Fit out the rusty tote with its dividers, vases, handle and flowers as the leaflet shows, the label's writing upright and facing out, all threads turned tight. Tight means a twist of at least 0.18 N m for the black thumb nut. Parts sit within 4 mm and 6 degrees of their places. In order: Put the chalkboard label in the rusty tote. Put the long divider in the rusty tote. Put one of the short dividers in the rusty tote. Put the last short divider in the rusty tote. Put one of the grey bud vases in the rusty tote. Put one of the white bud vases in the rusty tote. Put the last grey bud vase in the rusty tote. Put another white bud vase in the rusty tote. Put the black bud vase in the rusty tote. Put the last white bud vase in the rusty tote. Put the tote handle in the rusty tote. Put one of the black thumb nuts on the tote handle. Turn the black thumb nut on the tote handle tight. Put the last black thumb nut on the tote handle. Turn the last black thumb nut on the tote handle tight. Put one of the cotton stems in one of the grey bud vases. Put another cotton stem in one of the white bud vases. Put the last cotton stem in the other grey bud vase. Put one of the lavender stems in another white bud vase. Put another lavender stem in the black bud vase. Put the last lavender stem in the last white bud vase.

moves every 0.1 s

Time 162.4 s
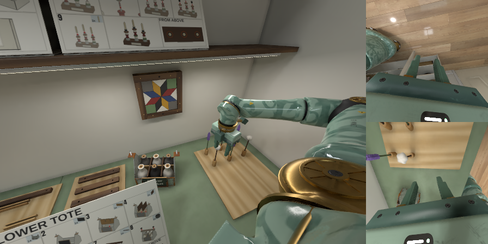C535 R548613348502600501557500418048e610545313 L348641137500600500400500505035e403541129 E461534

E585500
E615500
E637500
E652500
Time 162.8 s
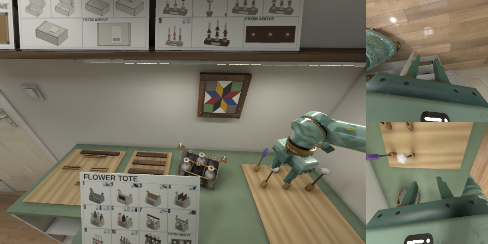C535 R601613312502600500512500401048e639545252 L324641220500600500414500551035e370541187 E489534

E658500
E655500
E643500
E622500
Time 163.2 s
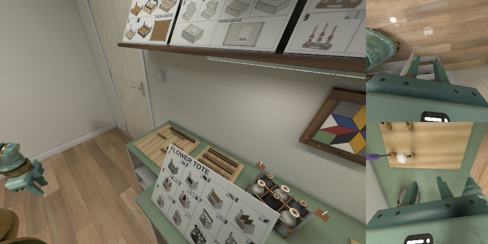C535 R634613234502600499449500414048e627545164 L358641330500600500463500593035e374541276 E527534

E593500
E559500
hold
hold
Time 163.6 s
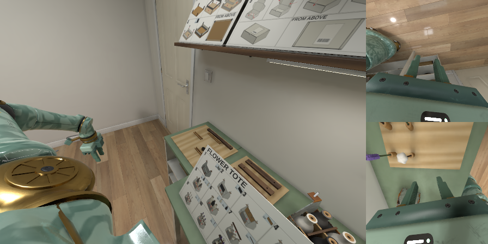C535 R632613200502600498428500430048e607545134 L390641363500600500489500599035e392541307 E542534

hold
hold
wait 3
B500501497
B499502491
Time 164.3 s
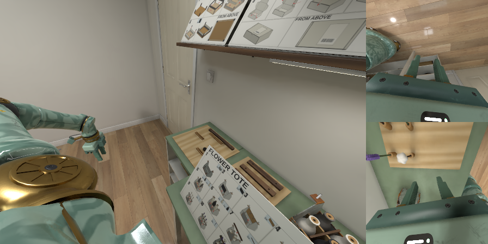C535 R631613199502600498428500431048e606545133 L391641364500600500489500599035e392541308 E542534

B499505482
B498507474
B498509466
L500500500 B497512458
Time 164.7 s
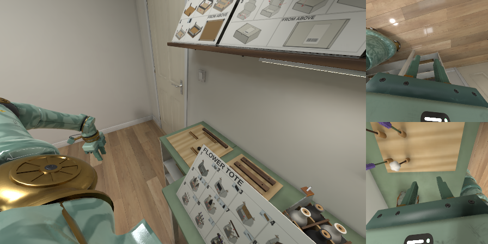C535 R631613199502600498428500431048e606545133 L391641364500600500489500599035e392541308 E542534

B497514450
B497515443
B496517437
B496519432
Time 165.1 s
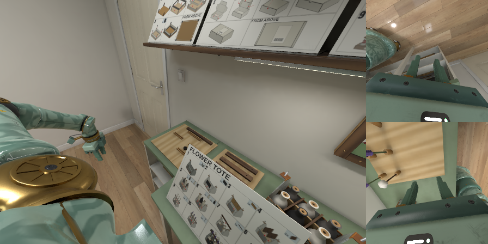C535 R631613199502600498428500431048e606545133 L391641364500600500489500599035e392541308 E542534

B496520427
B495521423
B495522420
B496522418
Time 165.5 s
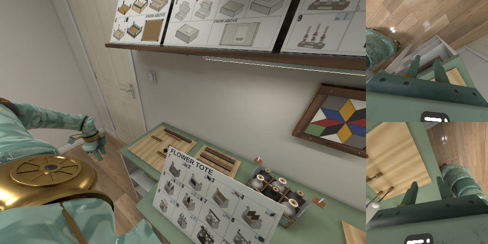C535 R631613199502600498428500431048e606545133 L391641364500600500489500599035e392541308 E542534

B496522417
B495523417
B495523417
B495522419
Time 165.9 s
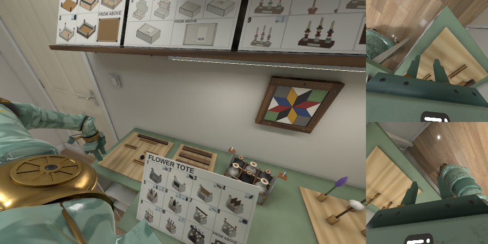C535 R631613199502600498428500431048e606545133 L391641364500600500489500599035e392541308 E542534

B496522422
B496521425
B496519429
B496518434
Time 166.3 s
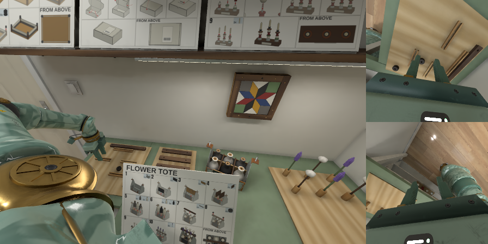C535 R631612199502600498428500431048e607545133 L391641364500600500489500599035e393541308 E542534

B496517439
B497515446
B497512453
B497510461
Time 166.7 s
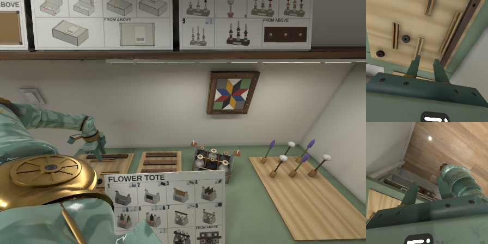C535 R631612199502600498428500431048e605545131 L391641364500600500489500599035e394541310 E542534

B498509469
B499507477
B499504486
B499501494
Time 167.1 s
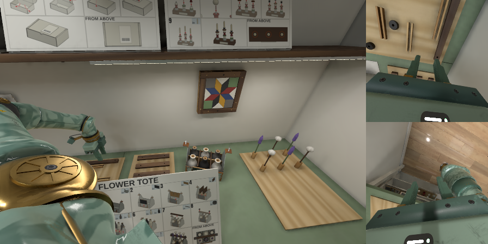C535 R631612199502600498428500431048e607545132 L391641364500600500489500599035e393541308 E542534

hold
hold
hold
hold
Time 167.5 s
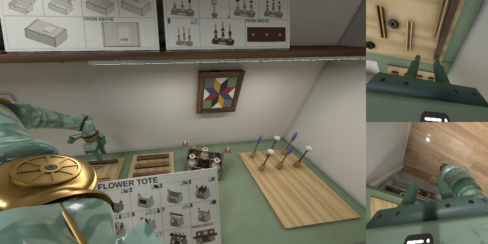C535 R631613199502600498428500431048e606545133 L391641364500600500489500599035e392541308 E542534

L497510506
L494520513500499500500
L492529519
L490532520500498500500
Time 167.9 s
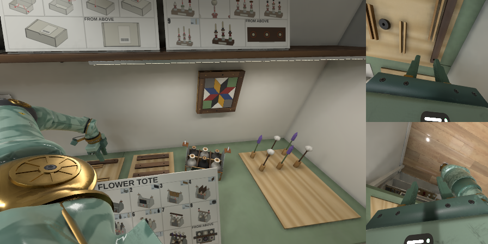C535 R631613199502600498428500431048e606545133 L389647368500600500489500599035e397547315 E542534

L492526517
L494518513
L496511507
L498506504
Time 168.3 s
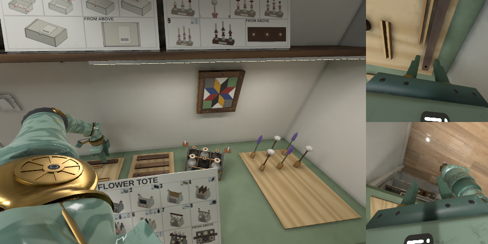C535 R631613199502600498428500431048e606545133 L386657375500600499487501599035e405556323 E542534

L498503502
L499502501
hold
hold
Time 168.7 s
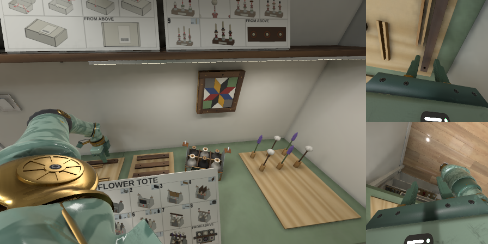C535 R631613199502600498428500431048e606545133 L386658375500600500487500599035e406558323 E542534

hold
L499511500
L498522500501499500500
L500522500
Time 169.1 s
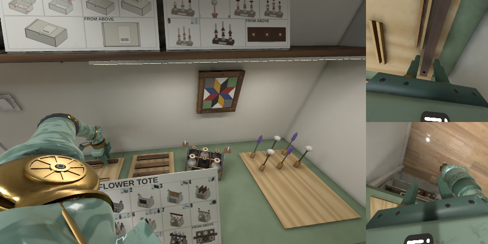C535 R631613199502600498428500431048e606545133 L385664375500600500487500599035e409562325 E542534

L500514500500500500500
L499507500
L499503500
hold
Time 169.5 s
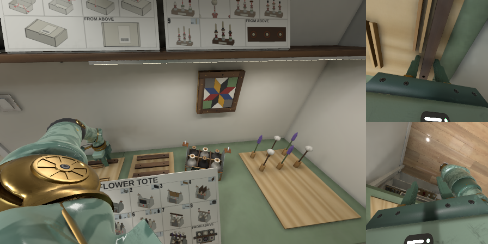C535 R631613199502600498428500431048e606545133 L385667376500600500487500599035e411567326 E542534

hold
L501500500500500500480
hold
hold
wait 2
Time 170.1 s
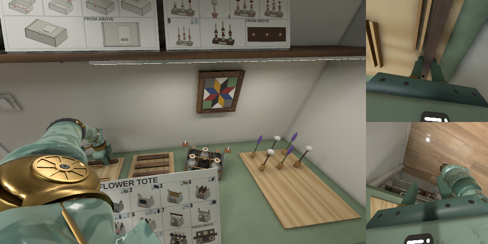C535 R631613199502600498428500431048e606545133 L385667376500600500487500599021e411567326 E542534

hold
L500488500500500500490
L502474500
L513465497500501500500
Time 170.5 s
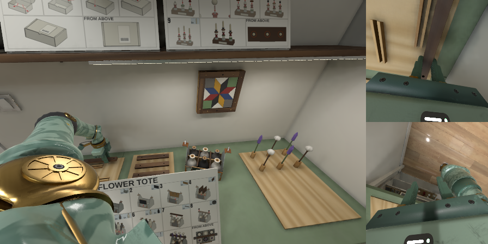C535 R631612199502600498428500431048e606545133 L386660375500600500487500599021e408561324 E542534

L528463495500502500500
L537463494500503500500
L541464494500503500500
L544466493500503500500
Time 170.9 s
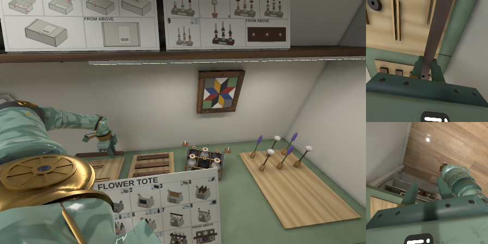C535 R631613199502600498428500431048e606545133 L403645373500600501491499600021e398548316 E542534

L545467492499503500500
L546470491499503499500
L548473491499503499500
L549476490499503500500e499501499
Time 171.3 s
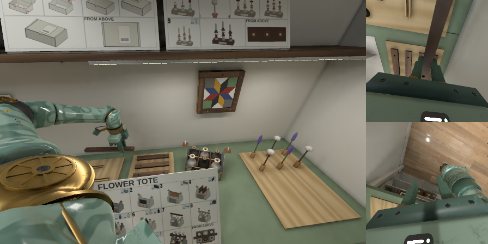C535 R631613199502600498428500431048e606545133 L423632370500600501495499600021e395544312 E542534

L550477490499503500500
L551479490500503500500
L551481489499503500500
L551481490499503500500
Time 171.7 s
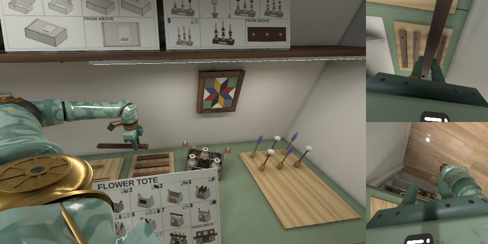C535 R631612199502600498428500431048e606545133 L442625366500600501499499600021e397545315 E542534

L551481490500503499500
L552482490500503499500
L552483490500503500500
L553486491499503500500
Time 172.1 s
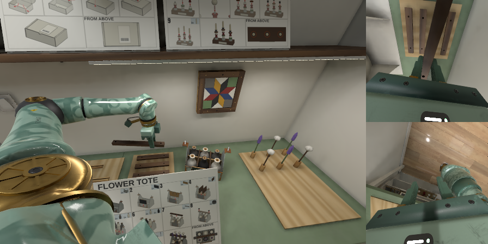C535 R631612199502600498428500431048e606545133 L464617362500600501504499600021e405549323 E542534

L553488492500504500500
L554489492500504500500
L554491492500503500500e540508524
L554494494500503499500e543505522
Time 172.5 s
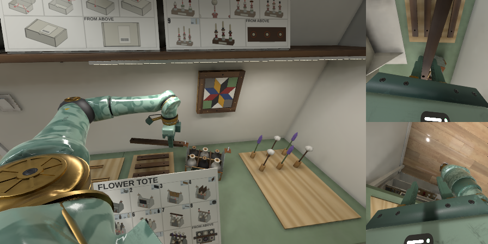C535 R631613199502600498428500431048e606545133 L487613359500600500509500600021e420553334 E542534

L555496495500503499500
L555497495500503499500
L554497494500503500500
L555498495500503500500
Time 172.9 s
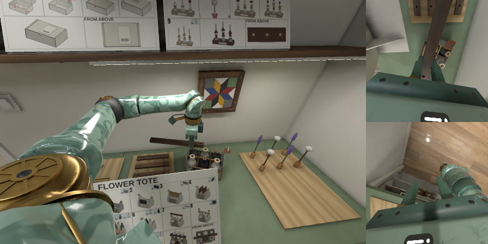C535 R631613199502600498428500431048e606545133 L511611357500600500513500599021e441556341 E542534

L555500497500503500500
L555502501501503499500
L553505504501503499500
L547506506501503499500
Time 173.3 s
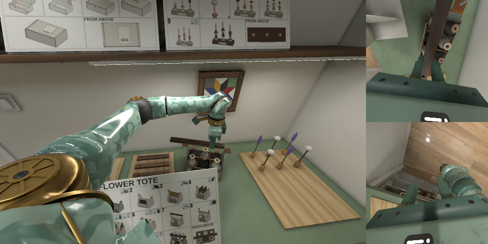C535 R631613199502600498428500431048e606545133 L537613358500600500518500598021e464557343 E542534

L539506507
L525505505500501499500
L513503503
L505501503
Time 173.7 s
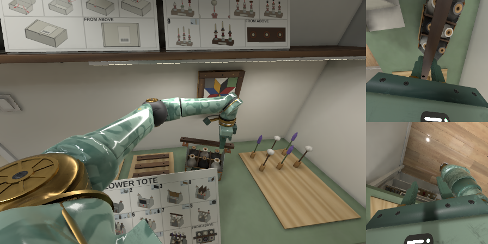C535 R631613199502600498428500431048e606545133 L547615360500600500519500598021e477557341 E542534

L502501501
L501500500
hold
hold
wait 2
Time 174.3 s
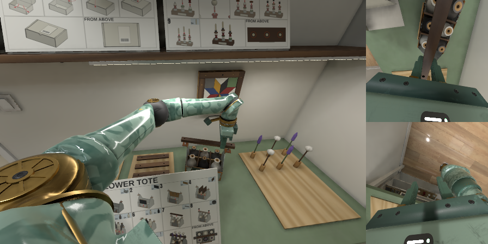C535 R631613199502600498428500431048e606545133 L548615360501600500519500598021e478558340 E542534

hold
L500502505500501501500
L501503509
L501504511500501501500
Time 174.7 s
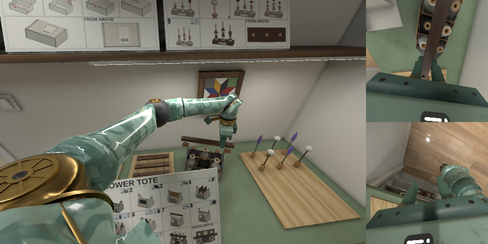C535 R631613199502600498428500431048e606545133 L548616363500600499520501598021e480558340 E542534

L501504510
L501504509
L501505506500500501500
L501505503
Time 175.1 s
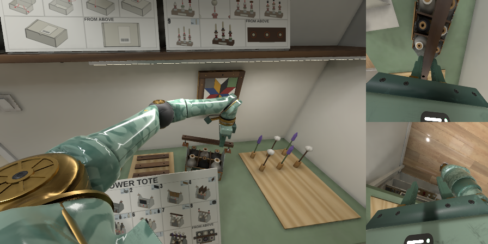C535 R631613199502600498428500431048e606545133 L549618366498600499521501598021e483558339 E542534

L500505501
L499505500
L499505500
L500504500
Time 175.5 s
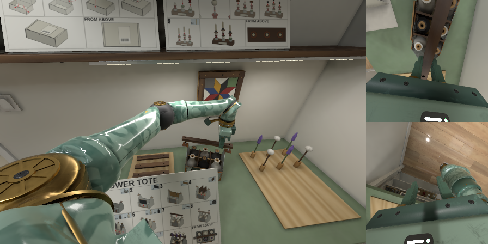C535 R631613199502600498428500431048e606545133 L549621366498600499521501598021e483559339 E542534

L500504500
hold
hold
hold
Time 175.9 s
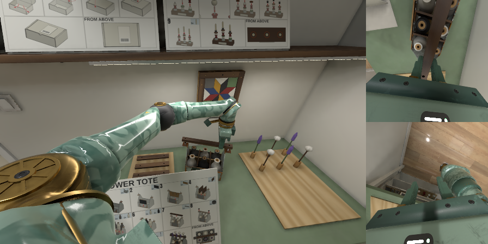C535 R631613199502600498428500431048e606545133 L549622366498600499521501598021e484560338 E542534

L500506499501501500500
L501512499
L500512500
L500508501500500499500
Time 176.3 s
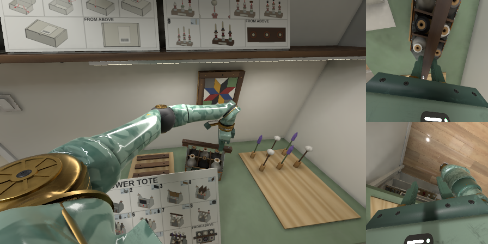C535 R631613199502600498428500431048e606545133 L549626366498600500521500598021e484562338 E542534

L500504500
L499502499
hold
L500500500
hold
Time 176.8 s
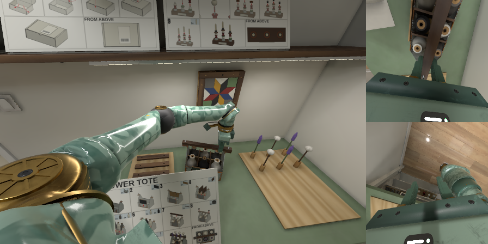C535 R631613199502600498428500431048e606545133 L549627366499600500521500598021e484563338 E542534

hold
L500501500
L499502500500500501500
L499502500
hold
hold
L500500500500500500500
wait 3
L500500500500500500519
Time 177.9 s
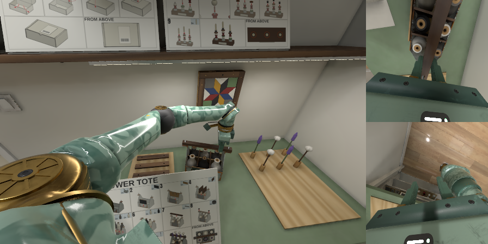C535 R631613199502600498428500431048e606545133 L549627366500600500521500598021e484563338 E542534

hold
hold
hold
L498494500500500501500
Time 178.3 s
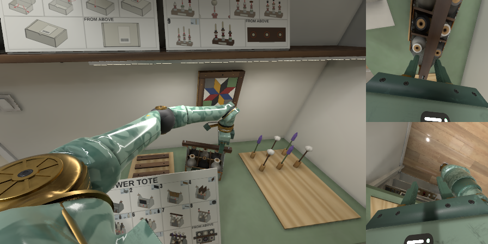C535 R631613199502600498428500431048e606545133 L549627366500600500521500598040e484563338 E542534

L496483499
L487475498500499501500
L468475498500497501500
L452480497500495500500
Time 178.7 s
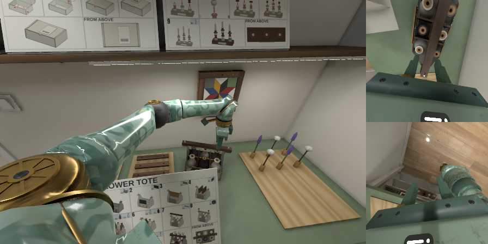C535 R631613199502600498428500431048e606545133 L542619366498600500519500598040e476558341 E542534

L445487496499493500500
L443494496499493500500
L443500496499492501500
L443504497499492501503
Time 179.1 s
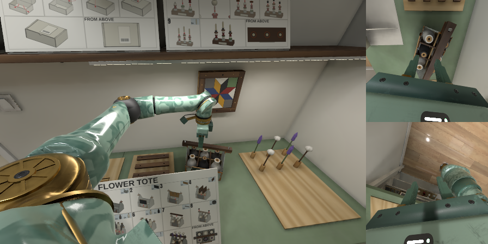C535 R631613199502600498428500431048e606545133 L519615364499600500509500600040e451557343 E542534

L442506497499492501500
L442507497500491500500
L442507496500491500500
L443507496499492501500
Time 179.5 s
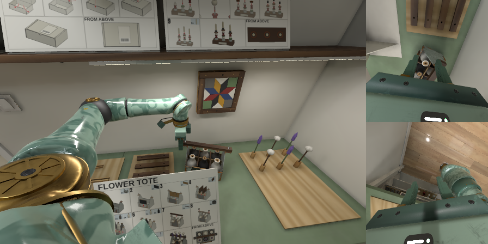C535 R631613199502600498428500431048e606545133 L495618362499600500496500600043e428556337 E542534

L444508495499492501500
L444509494500492500503
L444511492500492500500
L445512491500492501500
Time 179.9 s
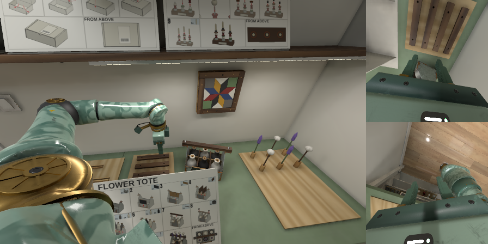C535 R631613199502600498428500431048e606545133 L471622359499600500484500599046e409551327 E542534

L446514490499492501500
L447515488499492500500
L448516487500491500500
L448517486500492500500
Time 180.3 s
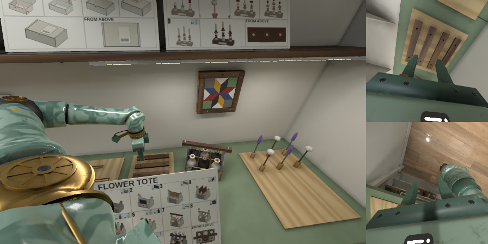C535 R631613199502600498428500431048e606545133 L448628354499600499472501596046e397544314 E542534

L449518486500492500500
L449518486500492500500e484488474
L448518485500492500500e486492475
L449519485500492500500
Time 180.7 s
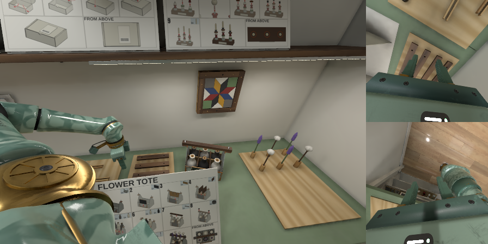C535 R631613199502600498428500431048e606545133 L429635349499600499462501593046e390539303 E542534

L450519484500492500500
L453521479500492501500
L462523471500491501500e493498484
L474525462500491500500e493501484
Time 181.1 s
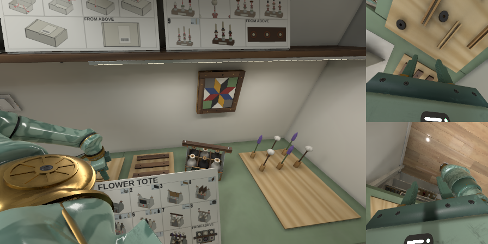C535 R631613199502600498428500431048e606545133 L407646338499600499449501586046e387536296 E542534

L489525455500493500500e494502486
L501524454500494500500
L507521458500495499500
L508517466500496499500
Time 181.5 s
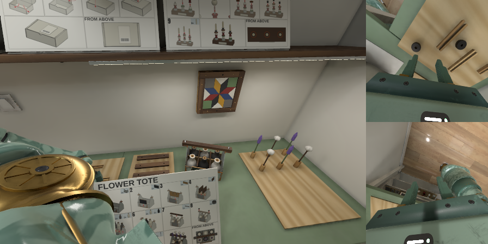C535 R631613199502600498428500431048e606545133 L405656319500600499441501581046e385538292 E542534

L505510478
L502505488500499500500
L501502495
L501501498
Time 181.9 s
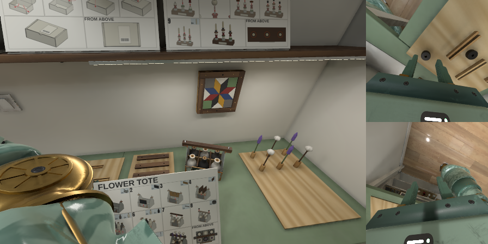C535 R631613199502600498428500431048e606545133 L407659313500600499440501580046e384540290 E542534

hold
hold
hold
L500510499
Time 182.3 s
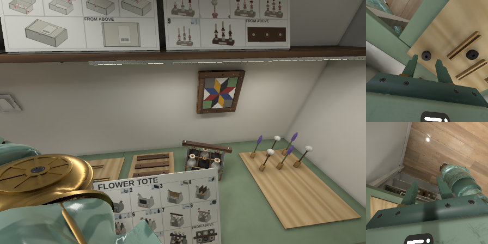C535 R631613199502600498428500431048e606545133 L407659312500600499440501580046e384540290 E542534

L500518498501499500500
L501516498
L500510499
L500505499
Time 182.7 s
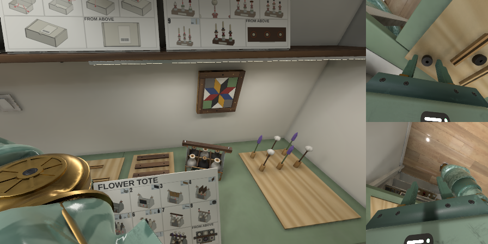C535 R631613199502600498428500431048e607545133 L407666312500600500439500579046e385545293 E542534

L500502500
L500501500
hold
hold
L500499500500500500474
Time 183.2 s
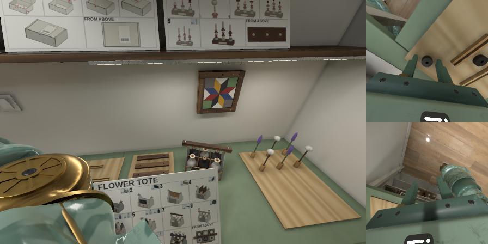C535 R631613199502600498428500431048e606545133 L407666312500600500439500579046e385545293 E542534

hold
hold
hold
L500500500
hold
L500500500500500500490
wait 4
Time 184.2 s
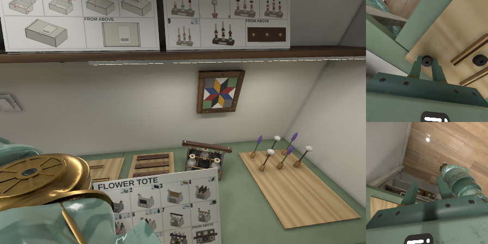C535 R631613199502600498428500431048e606545133 L407666312500600500439500579026e385545293 E542534

L500488500
L499476503
L497473517500502500500e499480494
L497475534500504500500
